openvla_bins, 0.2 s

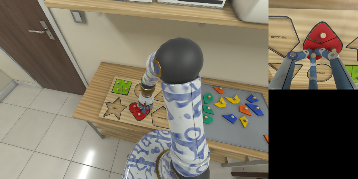R 69 109 782, 1 58 81, -76 -53 39, 8, tips 0 -12 146, 10 6 146, -10 5 146. Base. Camera 1526, 0 -57 -82

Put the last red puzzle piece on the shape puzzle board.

128 129 129 128 128 128 0 128 128 128 128 128 128 128 128 128 128 128 128
